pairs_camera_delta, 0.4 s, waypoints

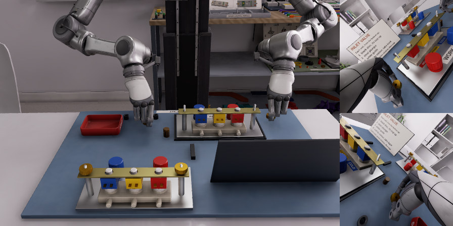R -73 31 932, 2 88 48, 29 46 -84, 11, tips 16 31 122, 18 68 123, 7 47 74, -11 44 66. L 320 13 943, 3 88 48, 30 -46 83, 11, tips 16 -31 122, 18 -68 123, 7 -47 74, -11 -43 66. Base. Camera 518, -2 -88 -48

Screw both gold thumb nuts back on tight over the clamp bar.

R: position x=+44 y=-54 z=-34 rotation rx=-0.5 ry=-13.8 rz=-7.6 grip=-11 thumb thumb_x=+0 thumb_y=+8 thumb_z=-2 index index_x=+2 index_y=-8 index_z=-3 middle middle_x=+0 middle_y=+0 middle_z=-4 ring ring_x=+0 ring_y=+1 ring_z=-3 | L: position x=-30 y=-56 z=-46 rotation rx=-0.1 ry=+0.0 rz=+0.1 grip=-11 thumb thumb_x=+0 thumb_y=-8 thumb_z=-2 index index_x=+1 index_y=+6 index_z=-2 middle middle_x=+0 middle_y=+0 middle_z=-3 ring ring_x=+0 ring_y=-2 ring_z=-4 | base forward=+0 left=+0 turn_left=+0.0
